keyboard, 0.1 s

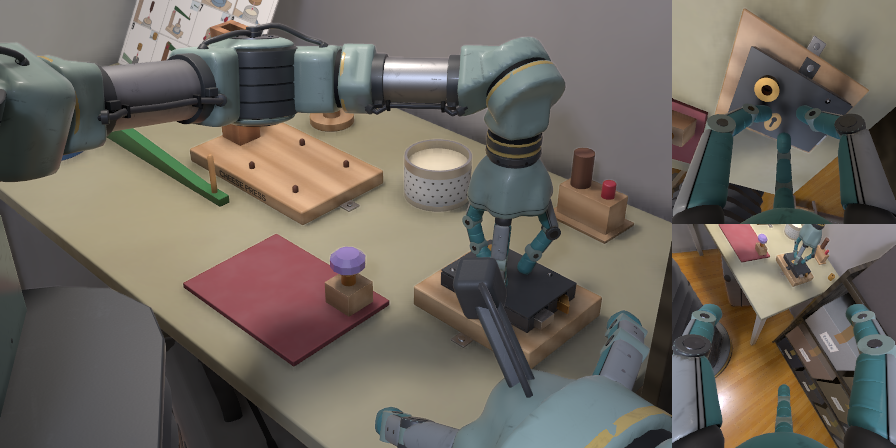R 98 386 359, 10 65 76, 98 6 -18, 142, tips 0 -82 147, 71 41 147, -71 41 147. L 176 641 879, 0 100 0, 98 0 20, 33, tips 0 25 147, 21 -12 147, -21 -12 146. Base. Camera 1448, -2 55 84, 100 4 0

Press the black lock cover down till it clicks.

L> x1
